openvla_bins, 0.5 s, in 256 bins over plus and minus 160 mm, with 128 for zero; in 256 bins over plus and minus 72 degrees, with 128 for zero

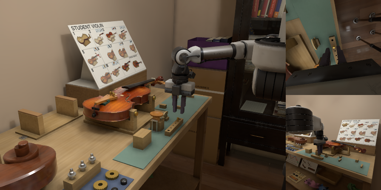R 147 61 1069, 0 95 33, 88 16 -45, 22. Base. Camera 464, 0 -95 -33

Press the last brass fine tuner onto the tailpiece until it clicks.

129 144 133 128 128 128 50 128 128 128
